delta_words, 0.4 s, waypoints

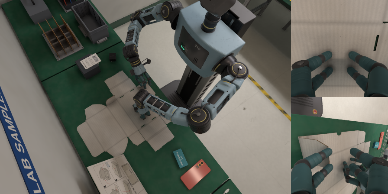R 21 1014 535, 38 76 -52, 45 -65 -62, 34, tips 19 -22 130, 19 28 131, -19 28 131, -19 -22 130. L 2 1085 379, 0 100 0, 59 0 -81, 31, tips 18 25 130, 19 -22 130, -19 -22 130, -19 24 130. Base. Camera 1102, 2 91 40, 100 -2 0

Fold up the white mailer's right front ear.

R right 16 down 39 near 22 tipnear 1 tipright 1 open 9t500491501i500500500m500500500r500492501 L down 8 tipaway 0 open 7t500501501i500495502m500495501r500502501 B500500500
